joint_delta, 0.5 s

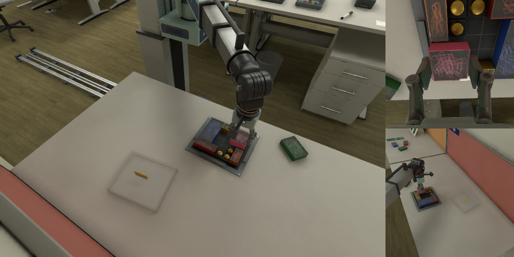R joints 47 89 136 136 0 -89 43, 552 -530 62, 0 0 -100, -100 0 0, 54. Torso joints 650. Camera 642 -978 648, -34 53 -78, 86 52 -2

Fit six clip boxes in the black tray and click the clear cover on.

R500479501501500522500494
